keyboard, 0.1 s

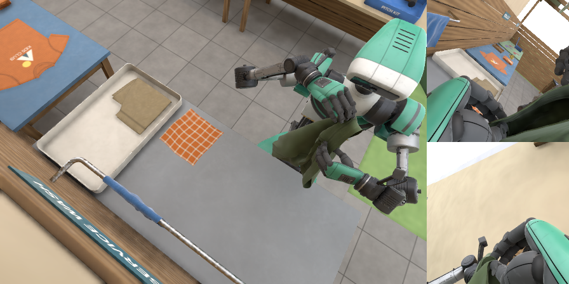R 427 593 361, 57 48 -67, 4 -83 -56, 0, tips 15 47 120, 20 59 125, 5 53 123, -12 52 122, -28 54 109. L 410 700 309, -10 26 96, 99 1 10, 0, tips 15 -41 123, 21 -55 124, 4 -56 124, -12 -54 122, -28 -56 109. Base. Camera 1234, 5 91 41, 100 -6 0

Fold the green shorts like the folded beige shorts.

L> d1 r1
